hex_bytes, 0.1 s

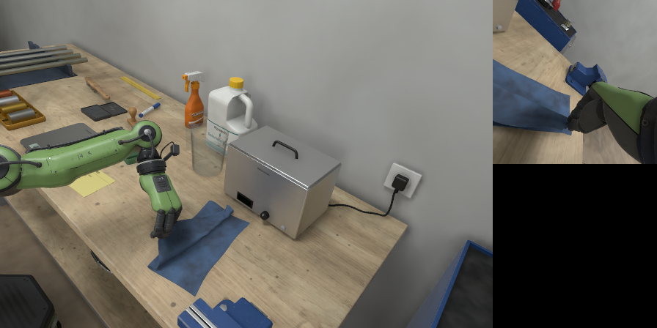R -126 588 555, -9 97 -21, 64 -11 -76, 0, tips 14 39 126, 21 50 126, 4 50 126, -13 47 121. Camera 663, 6 56 83, 99 -11 0

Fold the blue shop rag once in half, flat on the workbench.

8068D884B7F7837864FEE800800800800800800800800800800800800
